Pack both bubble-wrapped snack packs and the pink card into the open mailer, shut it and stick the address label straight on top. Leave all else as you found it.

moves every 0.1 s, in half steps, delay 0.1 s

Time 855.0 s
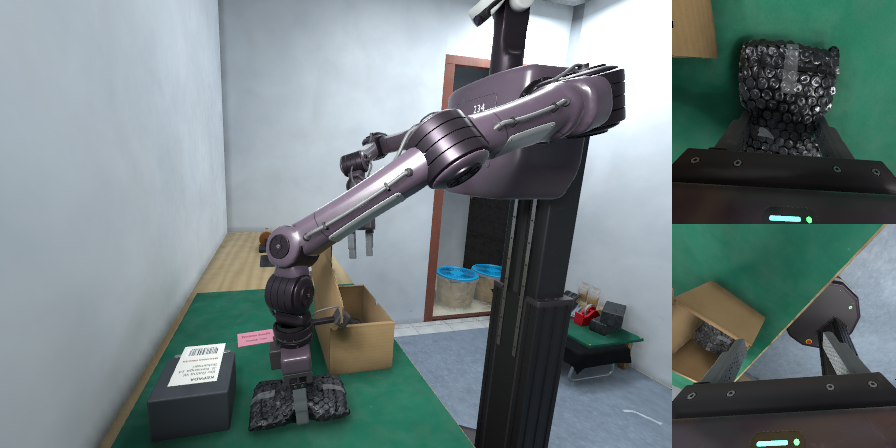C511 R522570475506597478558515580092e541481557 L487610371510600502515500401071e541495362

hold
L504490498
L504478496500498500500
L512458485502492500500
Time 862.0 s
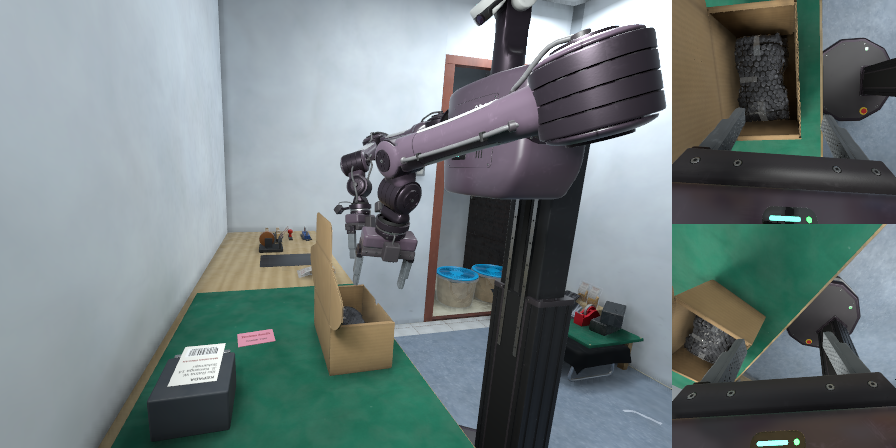C511 R522570474506597478558515580092e541481557 L525567411489596525599509508092e562483328

L502500500502500500500
hold
hold
B500500504
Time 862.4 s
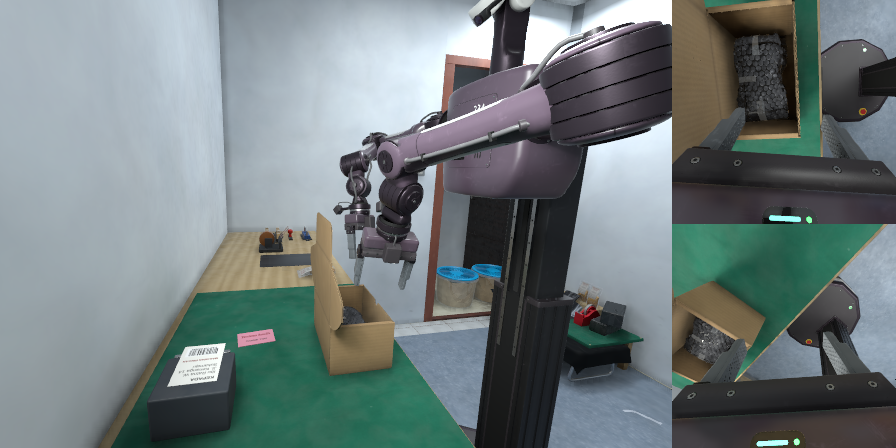C511 R522570475506597478558515580092e541481557 L526567410489596527599509507092e565483326

B500501516
B500501534
B500501549
L503500494500500500500 B500501558
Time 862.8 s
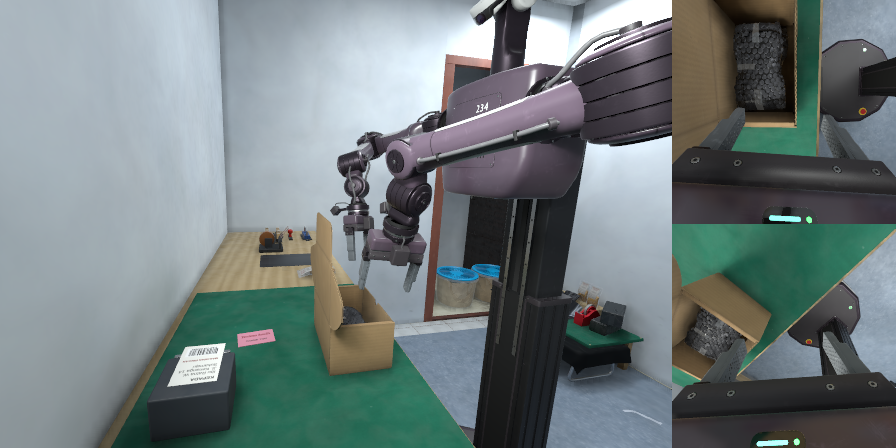C511 R521570470507597478554515583092e535481553 L528567405488596527599509512092e571483324

B500501559
B500501554
B500501542
B500500525
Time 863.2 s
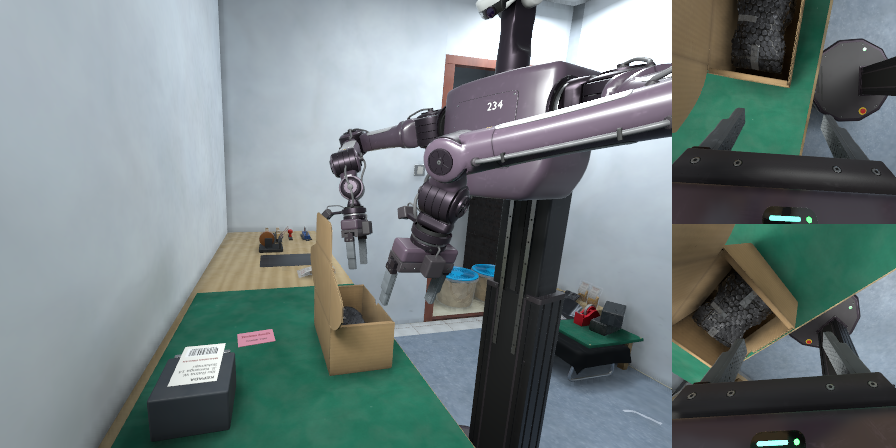C511 R518570450511597480537515592092e518481537 L537567388483596524595509531092e593483317

hold
L500498504
hold
hold
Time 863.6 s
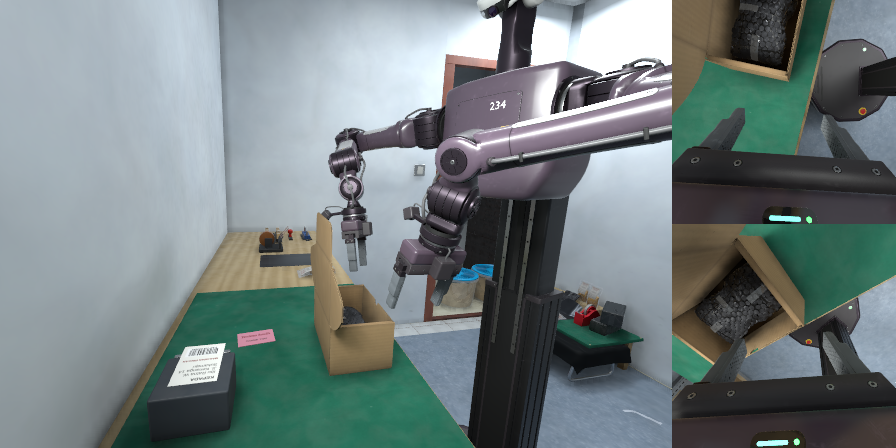C511 R518570448511597480534515593092e514481532 L539567386483596523594509533092e599483317

hold
hold
B498495505
B494484514
